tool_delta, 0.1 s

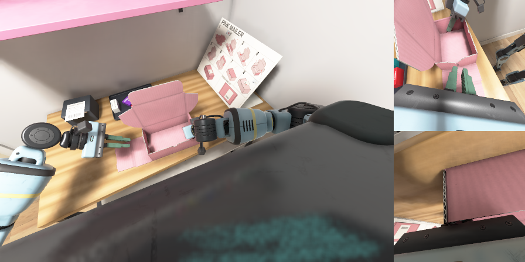R -19 533 357, -22 80 56, -92 1 -38, 9. L -263 457 240, 72 65 25, 5 31 -95, 12. Base. Camera 1356, 0 84 54, 100 0 0

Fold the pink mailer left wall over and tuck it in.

R502498505502498500491 L481512476491485524500 B500500500
